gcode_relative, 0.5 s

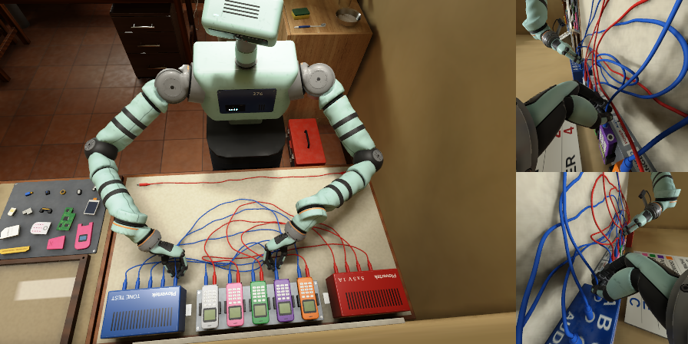R 615 -233 50, 68 0 -73, 0 100 0, 0, tips 13 32 104, 20 43 105, 6 47 105. L 614 59 49, 68 0 -73, 0 100 0, 0, tips 14 -33 104, 20 -44 105, 5 -48 105. Base. Camera 785 -40 892, -51 7 -86, 8 100 4

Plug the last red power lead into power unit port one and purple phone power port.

T1 G91 G1 X-9.4 Y-0.7 Z21.6 A-0.4 B6.9 C0.0 S18.4
T1 M100 (thumb) -0.3 -5.8 0.8
T1 M100 (index) 0.2 7.1 -0.1
T1 M100 (middle) -0.2 6.0 0.5
T2 G91 G1 X-9.2 Y1.3 Z21.5 A0.0 B6.9 C0.0 S19.1
T2 M100 (thumb) -0.2 6.9 1.6
T2 M100 (index) -0.1 -4.4 -0.6
T2 M100 (middle) -0.2 -3.6 0.7
